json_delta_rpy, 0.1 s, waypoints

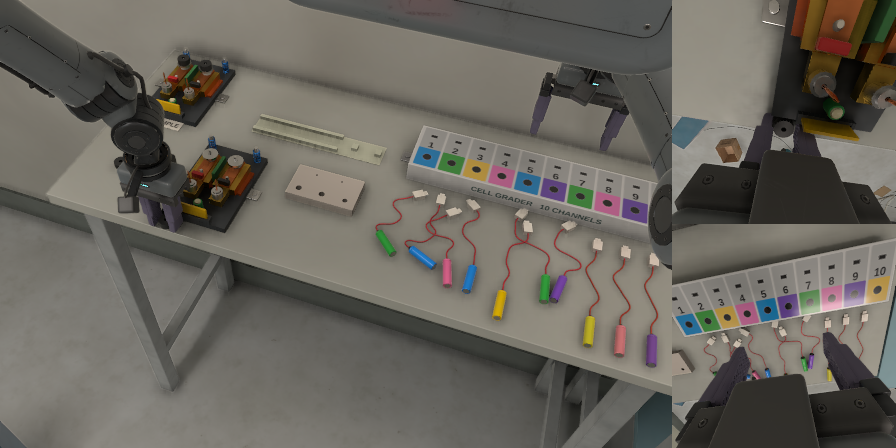R 367 -154 185, 0 0 -100, 0 -100 0, 94. L 113 438 13, 0 0 -100, 0 -100 0, 28. Base. Camera -435 -39 819, 61 20 -77, 33 -94 2

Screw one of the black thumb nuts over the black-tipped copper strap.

{"right": {"position": {"x": 0.0, "y": 0.1, "z": -0.6}}, "left": {"position": {"x": -0.1, "y": -1.3, "z": 0.1}, "rotation": {"roll": -0.2, "pitch": -0.4, "yaw": -0.3}, "grip": 0.20}, "base": {"forward": 0.0, "left": 0.6, "turn_left": 0.0}}
